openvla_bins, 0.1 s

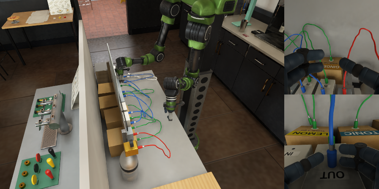R -191 -120 1617, -3 76 65, 31 62 -72, 23, tips 0 -21 129, 12 19 130, -12 19 131. L 165 132 1172, -2 62 78, 6 78 -62, 23, tips 0 20 130, 12 -19 130, -12 -19 131. Base. Camera 1229, -2 -75 -66

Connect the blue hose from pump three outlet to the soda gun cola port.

138 119 124 128 128 128 46 128 128 128 128 128 128 128 128 128 128 128 128 128 128 128 45 128 128 128 128 128 128 128 128 128 128 128 128
